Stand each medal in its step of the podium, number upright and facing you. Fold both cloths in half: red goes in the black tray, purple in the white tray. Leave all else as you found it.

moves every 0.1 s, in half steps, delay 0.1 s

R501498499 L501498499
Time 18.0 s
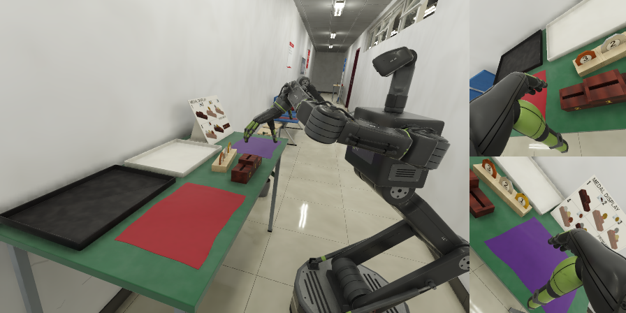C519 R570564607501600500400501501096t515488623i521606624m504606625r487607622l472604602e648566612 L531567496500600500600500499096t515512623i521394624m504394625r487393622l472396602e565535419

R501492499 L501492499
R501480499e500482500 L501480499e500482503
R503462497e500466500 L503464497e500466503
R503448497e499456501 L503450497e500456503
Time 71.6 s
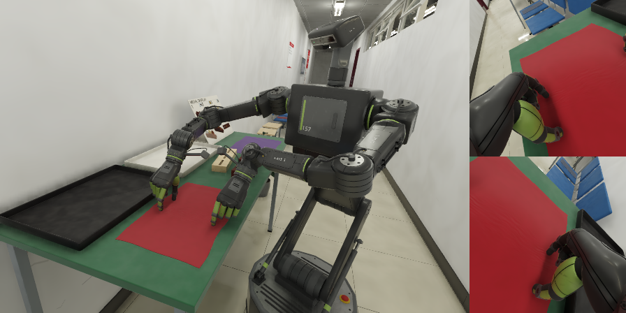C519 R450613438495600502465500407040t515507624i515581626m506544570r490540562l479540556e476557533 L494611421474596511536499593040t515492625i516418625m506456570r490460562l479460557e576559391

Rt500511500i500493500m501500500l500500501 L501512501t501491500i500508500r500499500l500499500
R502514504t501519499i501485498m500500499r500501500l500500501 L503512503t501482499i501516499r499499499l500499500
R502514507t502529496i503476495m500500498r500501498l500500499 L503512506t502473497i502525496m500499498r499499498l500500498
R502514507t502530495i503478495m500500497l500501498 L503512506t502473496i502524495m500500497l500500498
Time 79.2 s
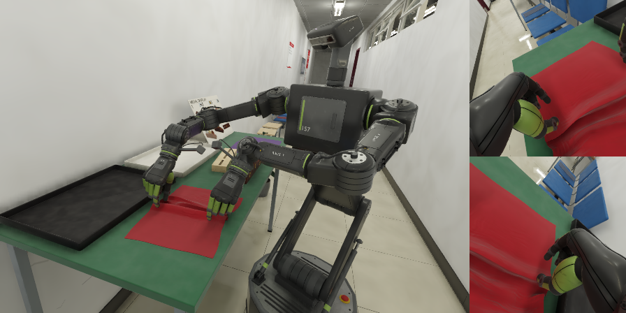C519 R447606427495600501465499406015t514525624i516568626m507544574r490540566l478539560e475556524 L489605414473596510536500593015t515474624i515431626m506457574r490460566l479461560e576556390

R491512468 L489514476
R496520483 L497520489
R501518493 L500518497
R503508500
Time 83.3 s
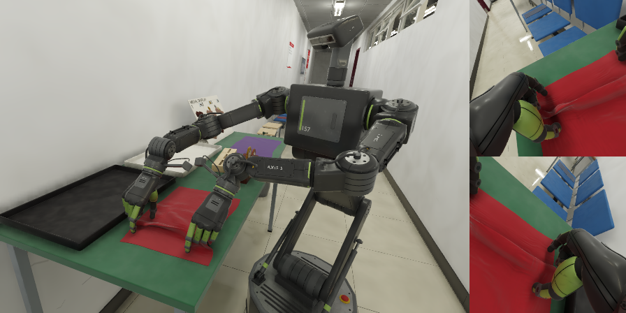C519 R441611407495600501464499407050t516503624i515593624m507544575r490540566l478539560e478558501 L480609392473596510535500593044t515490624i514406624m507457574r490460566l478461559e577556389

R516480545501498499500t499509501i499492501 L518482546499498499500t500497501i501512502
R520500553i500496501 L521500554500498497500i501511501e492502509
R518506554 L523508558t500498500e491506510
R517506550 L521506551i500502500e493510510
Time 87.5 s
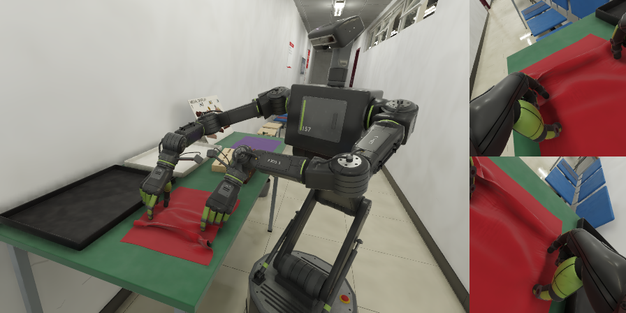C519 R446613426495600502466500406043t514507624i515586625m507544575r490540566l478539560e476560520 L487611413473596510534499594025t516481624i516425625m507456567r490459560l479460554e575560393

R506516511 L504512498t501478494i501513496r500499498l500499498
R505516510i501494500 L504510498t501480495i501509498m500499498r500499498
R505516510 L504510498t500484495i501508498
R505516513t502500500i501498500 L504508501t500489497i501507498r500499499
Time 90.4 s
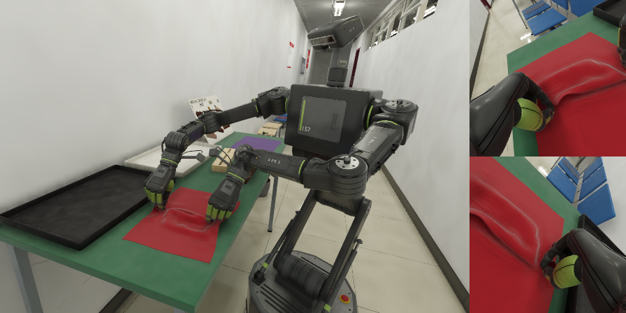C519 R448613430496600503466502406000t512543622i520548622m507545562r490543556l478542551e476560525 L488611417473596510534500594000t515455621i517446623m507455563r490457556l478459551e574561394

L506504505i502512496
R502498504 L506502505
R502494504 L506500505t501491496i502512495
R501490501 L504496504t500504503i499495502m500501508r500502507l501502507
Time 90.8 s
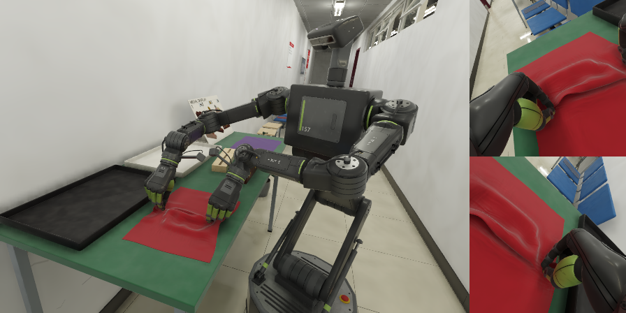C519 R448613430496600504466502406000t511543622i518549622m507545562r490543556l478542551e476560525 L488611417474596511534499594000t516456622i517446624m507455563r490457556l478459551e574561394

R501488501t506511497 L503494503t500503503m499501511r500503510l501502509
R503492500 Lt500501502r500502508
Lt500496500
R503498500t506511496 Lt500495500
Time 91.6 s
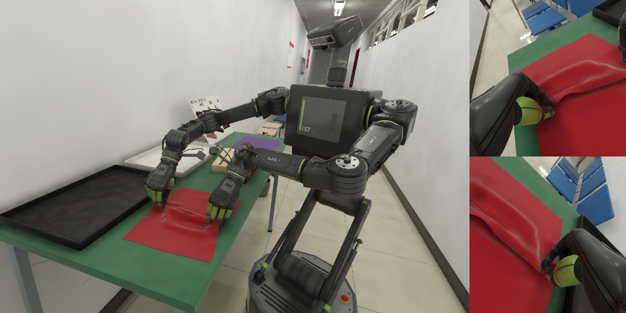C519 R448611430495600503466501406000t510543622i518550623m507545562r490543556l478542551e476559525 L488610417474596510534499594000t515455624i516443626m506456574r490460566l479461559e574561394

R503486500 L503488500t502482494i503519493m500500497r500500497l501500497
R503480500 L503482500m500500497r500500497
R503476500 L503476500m501500497r500500497l501499498
R503476500t505500502i499504503m499498512r500497510l501497509 L503474500t503481493i504519493m501500497r500500497l500500498
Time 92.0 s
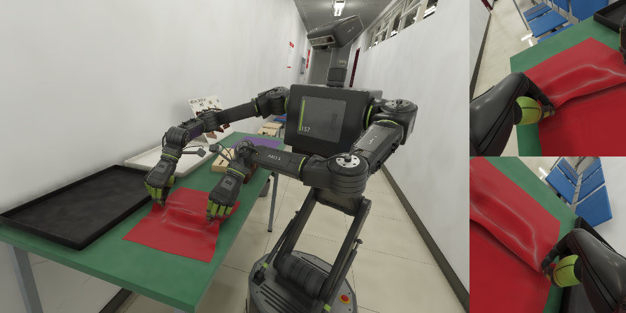C519 R448608430495600503466501406000t510543622i518550623m507545562r490543556l478542551e475558526 L488607417473596509534500594000t514454625i516445626m506456570r490460562l479460556e574560393

R503484500 L503484500i504519492m500500497r500500497l500500498
Ri499501502 Li500520492m500500497r500500497l500500498
Rt503503499i500498499 Li494509495m500500497r500499497l500499498
Rt502510497i501490496m500501498r500500499l500500498 Lt503504500i495498501r499498499
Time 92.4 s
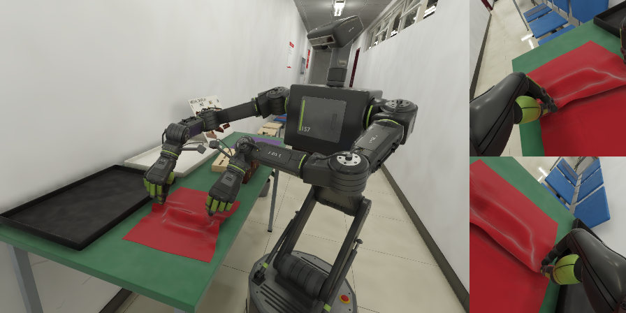C519 R448606430495600503466501406000t514542624i516554626m506543574r490540566l479539560e475557526 L488605417473596509534500594000t511447622i520454623m506454567r490460558l479460553e574559393

Rt502512496i502488495m500500497r500500497l501500497 Lt506507501i499495502m500502501r499499502l500500501
Rt502505499i501496499m500500497 Lt507507502i500494503m500502504r500500504l500501504
Rt502504499m500500497r500500497l501500497 Lt507503500i501497501m500501504
R503496500t502501499i501498499l500500498 Lt506503500i501497501m500500502
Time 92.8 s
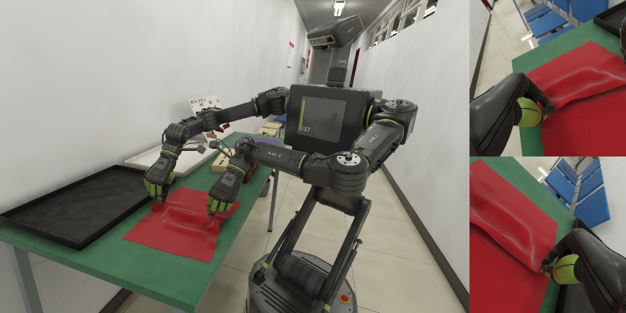C519 R448606430495600503466501406000t514543624i517553626m506543571r490540563l479539557e475557526 L488605417473596509534500594000t508451622i518453624m506456568r490459561l478460555e574559393

R501496499t501489501i499510501m501500500r500500501l500500501 Lt505508501i500492502m500500502r500500502l501500501
R501494499t501475501i499522501m500500504l500500503 Lt504514502i500486503m500501504l500500502
R501494499t501470500i498531500m500499504r500501503l500500504 Lt503517503i499483504m500501505r500500502
R503494497t500475499i499524499m500500502r500500502l500500502 L501496493m500500503r500500502l500500502
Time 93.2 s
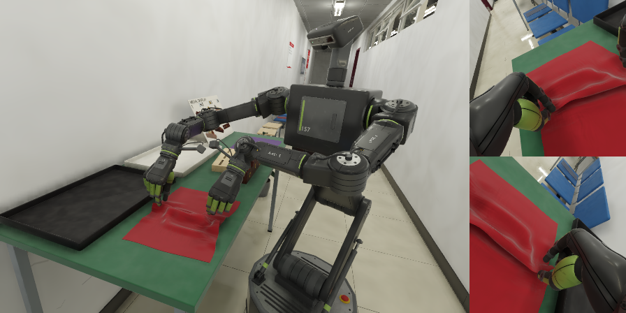C519 R448606430495600503466501406015t515526625i516569627m506543572r490540563l479539558e475557525 L488605417473596509534500594000t510459622i519447625m506457572r490459563l478460557e574559393

R501496496m500500501r500500502l500500501 L495496479t502506501r500500502
R500496497t500494500i500503500 L488498460i499499499
R501494499 L483498444r500501501
R501494499 L480498436i498500499r500501501
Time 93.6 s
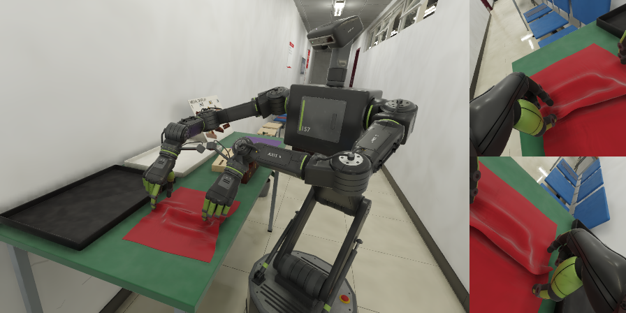C519 R448605429495600503466501406043t515507625i515587626m506543574r490540566l479539559e475557525 L486605411473596509534500594006t513468623i518438626m506456574r490459565l478460559e574558392

L480502439t501500501
R501496499 L484510453
R500494497 L490520472e499500501
L499524489t501499500
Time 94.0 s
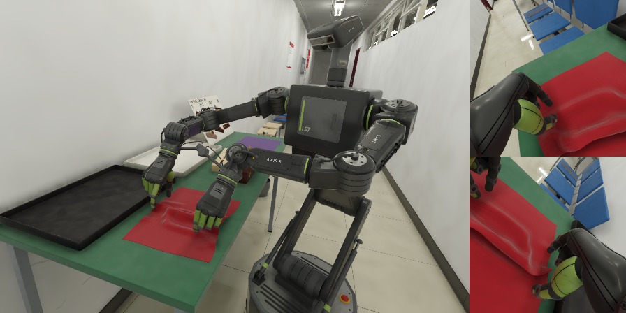C519 R448605429495600503466501406043t515507625i515586626m506543574r490540566l479539559e475557524 L481606399473596509534500594006t514468624i516438626m506456574r490460566l478460559e575557391

L503512497i499500500
hold
hold
hold
R503498500 L501506501
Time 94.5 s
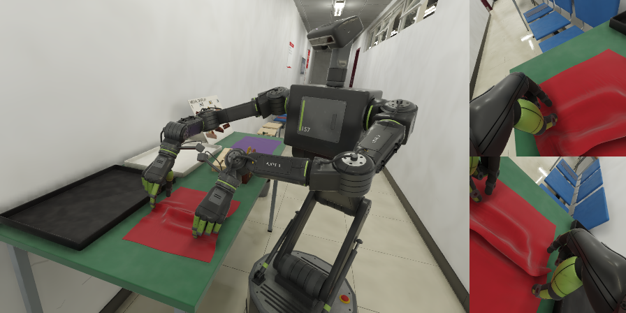C519 R448604429495600503466501406043t515507625i515586626m506543574r490540566l479539559e475557524 L481609398473596509534500594005t515468624i515438626m506456574r490460566l478460559e576558391

L501516501
L503516500
L504510501
hold
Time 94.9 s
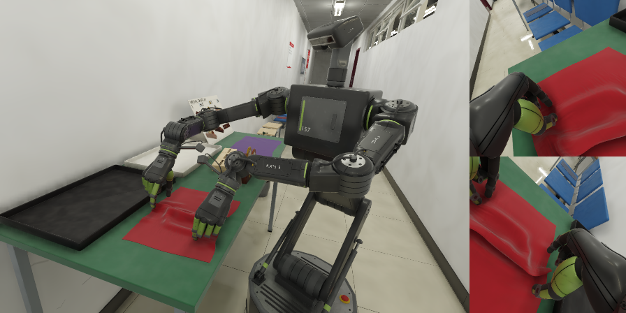C519 R448604429495600503466501406043t515507625i515586626m506543574r490540566l479539559e475557524 L481611398472596509534501594005t515467624i515438626m506456574r490460566l478460559e576559391

L503508500
L501508496t501501501
L499508489i500501500
L498508482
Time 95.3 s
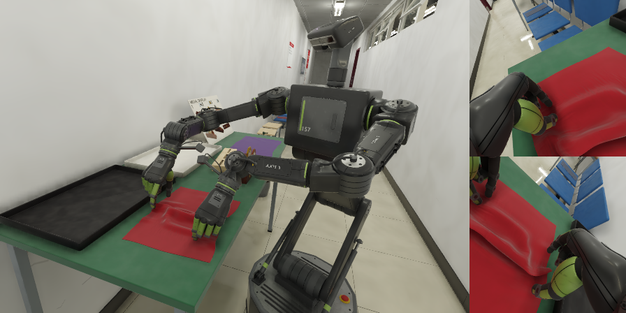C519 R448605429495600503466501406043t515507625i515586626m506543574r490540566l479539559e475557524 L481611398472596510534500594006t514469625i515438626m506456574r490460566l478460559e576559391

L493508475
L491508468t501495499
L491508465t502489498
L493506466t502486497
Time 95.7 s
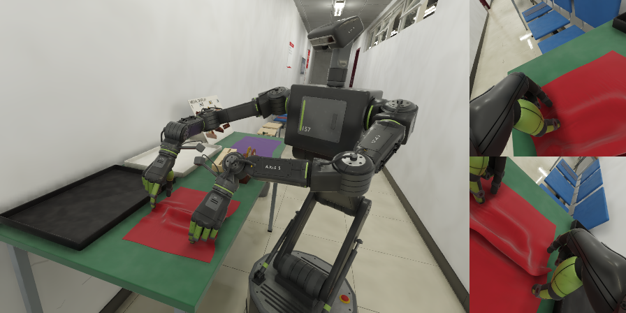C519 R448604429495600503466501406043t515507625i515586626m506543574r490540566l479539559e475557524 L479611394473596511534499594015t515478626i515439626m506456574r490460566l478460559e575558391

L496506472t501484497
L499504480t500485497
Lt499487497i500499500
Lt498491497i499497500
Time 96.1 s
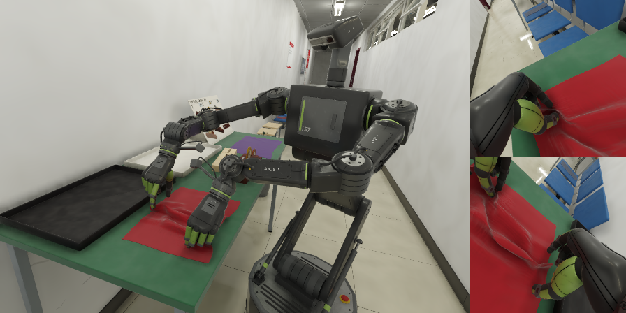C519 R448605429495600503466501406043t515507625i515586626m506543574r490540566l479539559e475557524 L477611389473596510534500594001t517465624i516442625m506456574r490460566l478460559e575558391

hold
Lt499499500i499495501
Lt499501500i499494501
Lt499502501
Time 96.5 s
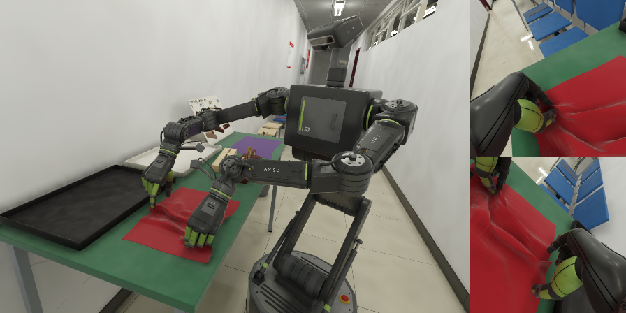C519 R448604429495600503466501406043t515507625i515586626m506543574r490540566l479539559e475557524 L477611389473596510534500594000t516461622i516442625m506456574r490460566l478460559e575558391

Lt499504501i499494501
Rt500503500i500498500 Lt499510501i499488501
R503498497t500510500i500491500 L504490498t499521502i499478501
Rt500510500 L504476498500500497500t499523501i499477500
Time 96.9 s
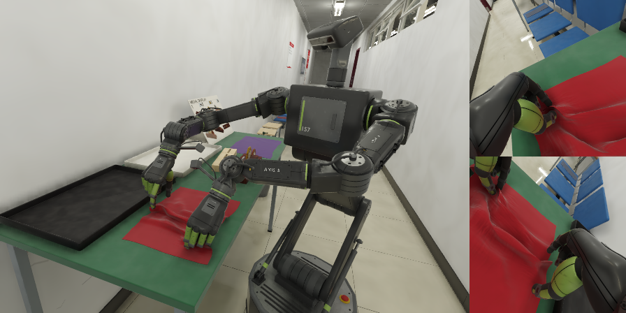C519 R448605429495600503466501406040t515508625i515585626m506543574r490540566l479539559e475557524 L477611389473596509534500594005t515466623i516436625m506456574r490460566l478460559e575558391

R503498494t500509499i500492499 L504462504t500515501i500488500
R501498493t500506499i500493499 L508456515501502499500t500503500i500502500
R502498491t500501500i500497500 L513468531501500499500t501498500i500507500
R501498490t500504499i500493499 L518486543t501497500i500506500e496494502
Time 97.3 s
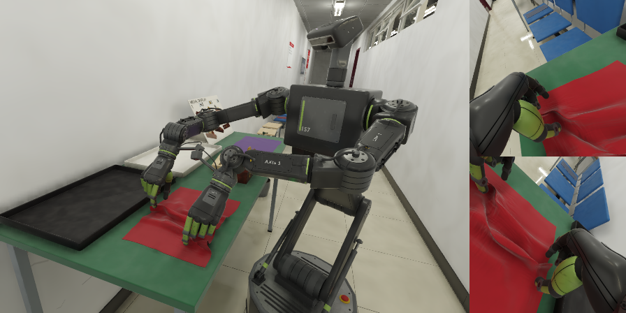C519 R447605427495600503466501406024t515520624i515574625m506543574r490540566l479539559e475557523 L479604391474596510534500594030t515483624i515421625m506456574r490460566l478460559e575555390

R501500490t500500501i500501500 L520498553
R501500490 L521500551t500499500i500502500
R501500490t500498500 L521502551
R501498490 L519500550
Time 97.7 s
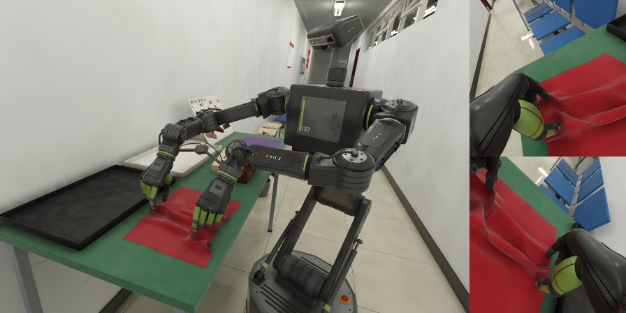C519 R447605425495600503466501406024t515520625i515574625m506543574r490540566l479539559e475558521 L482604402474596510534499594025t515481624i515425625m506456574r490460566l478460559e575556390

R501498493 L516500545
R503498497 L513500533
L508500518
hold
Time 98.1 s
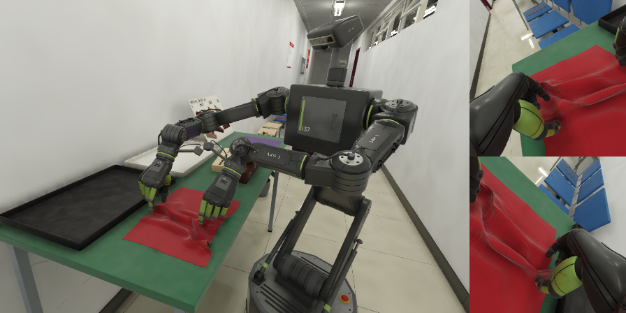C519 R447606424495600503466501406025t515519624i515574625m506543574r490540566l479539559e475558519 L485604410474596510534499594025t515481624i515425625m506456574r490460566l478460559e574558392

hold
hold
R504502504 L504502501
R508512515 L505510507501502501500
R508522521501502499500 L505520510
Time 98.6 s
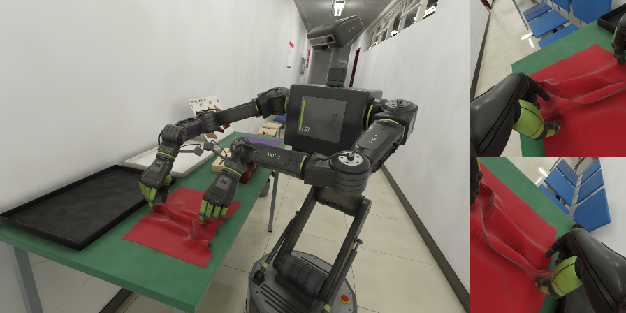C519 R447606424495600503466501406025t515519624i515574625m506543574r490540566l479539559e475558519 L485605410475596510534499594025t515481624i515425625m506456574r490460566l478460559e574558392

R506530514 L503530506
R504530504 L503532503
R503524500 L503526500
R501514499 L503518500
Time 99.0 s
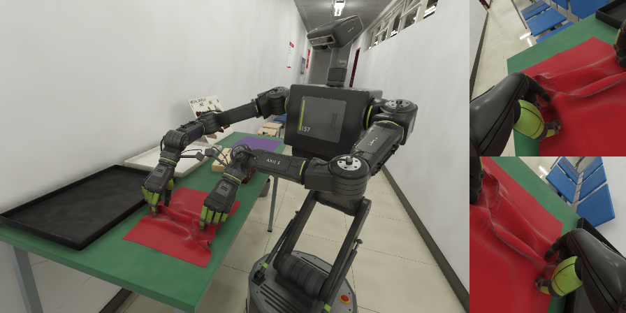C519 R448612427496600504465502406025t515519624i515574625m506543574r490540566l479539559e476560522 L485611412474596511535499594025t515481624i515425625m506456574r490460566l478460559e575562394

R503512500
L503514500
L503510500t500495500i500505500m500500499r500500499
R503510500t500501501 Lt500491499i501509499m500500497r500500497l501500498
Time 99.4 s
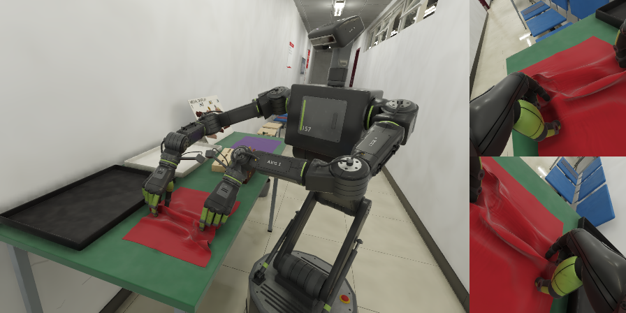C519 R448613427496600503465501406025t515518624i515573625m506543574r490540566l479539559e476561521 L485611412473596511535499594025t515481624i515425625m506456574r490460566l478460559e575562394

Ri500502501 L503508500t500490499
R504508501 Lt500492499m500500497r500500497l501500497
Ri500503501 Li500501500m500500497r500500497
Lt500496500m500500497l500500498
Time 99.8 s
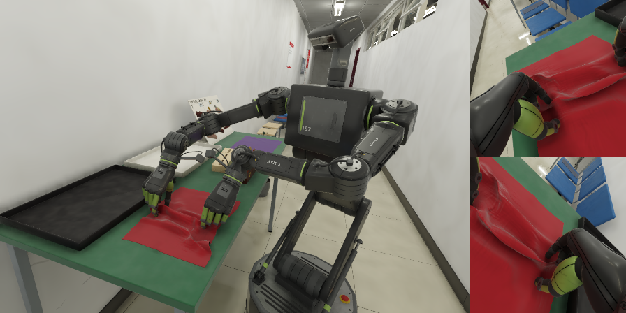C519 R448613427496600503465501406024t515519625i515573625m506543574r490540566l479539559e476561521 L486611412474596511535498594018t515478624i516434624m506456570r490460562l479460556e575562394

L501508496499500499500i499498501r500499498l500499498
Rt501501500 Lt500497500r499499500l500499500
Lm500500501r499499501l500500501
Rt500512499i500490500 Lt500492499i500503500m500500502r500500502l500501502
Rt501510498i501492499 L503506497t501483496i501511497m500500501r500500501l500501500
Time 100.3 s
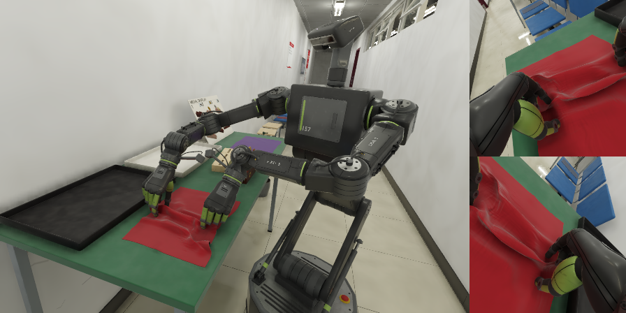C519 R448613427496600503465501406024t515519625i515573625m506543574r490540566l479539559e476561521 L486611412474596512535498594018t515479624i516433625m506457568r490459561l479459555e575562394

R503508503t501519495i502482495m500500497r500500497l500500498 Lt502474493i503519493m500499498r500499498l500500498
Rt502523492i504473491l501500497 Lt502476493i503519493m500500497r500500497l501499498
Rm500500497r500500497 Lm500500497r500499497l501499498
Rt501511497i502488496m500500497r500500497l501501497 L504502501t500490497i500507498m500500497r500499497l500499498
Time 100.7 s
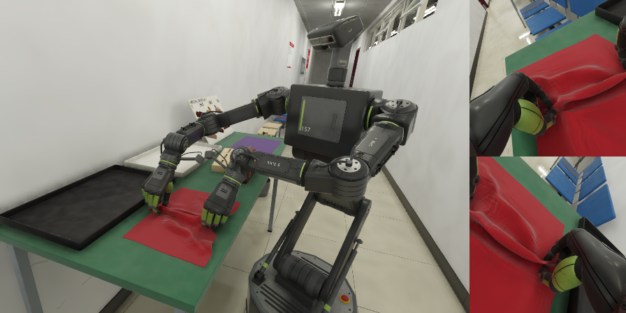C519 R448613427496600503465502406000t516539620i516557622m506543571r490540563l479539558e476561521 L485612412475596511535498594000t517461621i518447621m506456567r490459560l478460554e575562394

R503502503t501511497i502489497m500500497 Lt500487496i501511497
R503504503i502488496m500500497r500500497l500500498 L503504503m500499498r500499498l500499498
Rt501512496i502487495m500500497r500501497l500500498 L503506503t501488496m500499498
R504506504t501509497i502490496m500500497l500500498 Lt500492498i501508498r500499499
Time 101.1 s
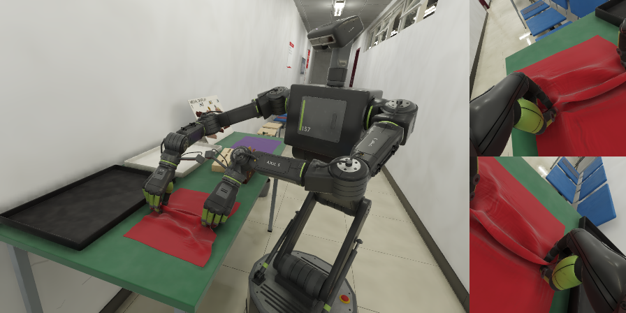C519 R448613427496600503465501406000t516540621i517555623m506543568r490540560l479540555e476561522 L485612412474596511535499594000t516460622i517446622m506456564r490458557l478459552e575562394

Rt501505499i501494498m500500497r500501498l500501498 Lt500496499i500504499
R503508503t500501500i500497499r500501498l500501498 Lt500499500i500501500
Rt500499501i500499501m500501498 Lt500500501i500500501
Rt500497501i500501501r499501499 Lt499502501i499499501m500500502r500500501l500501501
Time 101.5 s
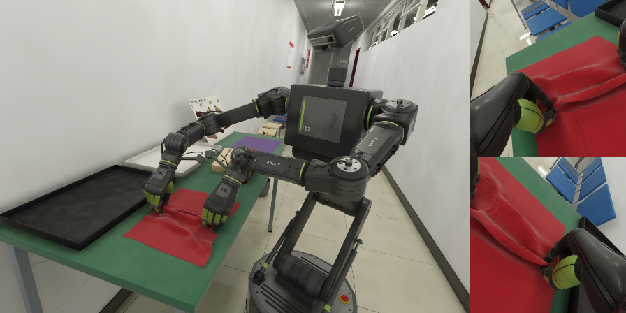C519 R448613427496600503465501406000t516540622i517555623m507543564r490542557l478541552e476561522 L485612412474596511535499594000t516460622i517445623m506455563r490457556l478458551e575562394

Rt500496501i500502501m500501501r499501501l500500501 Lt499503501i499498501m500501503r500501502l501501502
Rt499497501i499503501m500500503r500500502l500500502 Lm500501504r500501503l501501503
Rt499496502i499504502m500500505r500499504l501499503 Lt499504501m500501504r500501504l501501503
Rt500499501i500501501l501499503 Lt499501500i500501500m500500504l500501503
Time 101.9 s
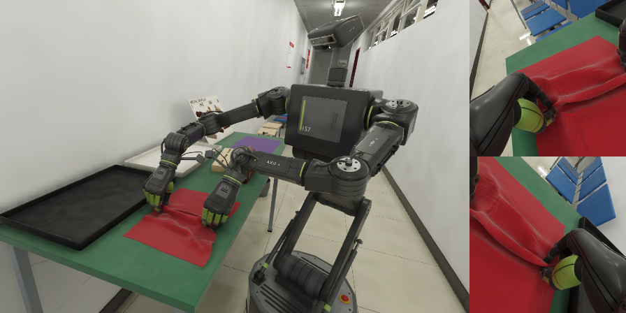C519 R448613427496600503465501406000t516539622i517555623m507544565r490542558l478541553e476561522 L485611412474596511535499594000t516460622i516445624m506456566r490458559l479459554e575562394

Rt500503499i500497499m500500501r500500501l500500501 Lt500496499i501505499m500500501r500500501l500500501
Rt501505498i501495498m500500498r500501498l500501498 Lt500494499i501506498m500499498r499500498l500499498
Rm500500497 Li501506498m500500497
Rm500500497r500501497 Lm500500497r500499497l500499498
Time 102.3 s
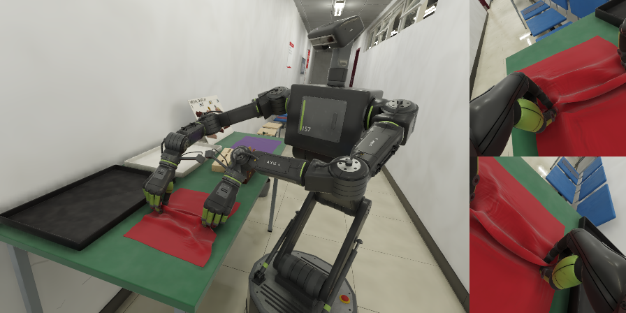C519 R448613427496600503465501406000t516540622i517555623m507544566r490542559l478541553e476561522 L485611412474596511535499594000t516460623i517445624m506456567r490458560l478459554e575562394

R504508504t500505499m500500497l500501498 Lt500494498i501507498m500500497r500499497l500499498
R504506504m500501498r500501498 L504506501
R503504503 L504504501m500499498r500499498
R503502503 L503502503t500493498i501508497l500500499
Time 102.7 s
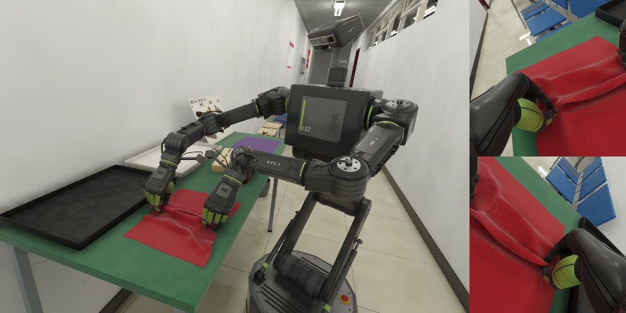C519 R448613427496600503465501406000t516540622i517555623m507545563r490543556l478542551e476561522 L485611412474596511535499594000t516460623i517445624m507456564r490457557l478458552e575562394

R503500503
R503498503 L504498504
R503494503 L504494504
R503488503 L504488501
R501480501 L503482500t500496499i501505499
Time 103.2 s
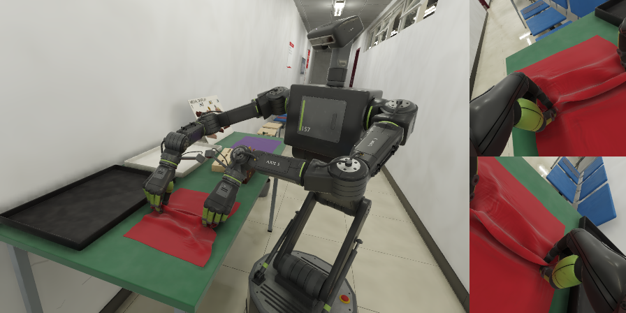C519 R448613427496600504465502406000t516540622i517555624m507545563r490543556l478542551e476561522 L486611412475596511535499594000t516460623i516445624m507455563r490457556l478458551e575562394

R503474500 L503476500t499499500i500502500m500500501r500500501l501500501
R503472500 L503472500m500501502r500501502l501501502
R503476500 L503476500t500498499i501503499m500501503r500501502
Lt500497499r500501502
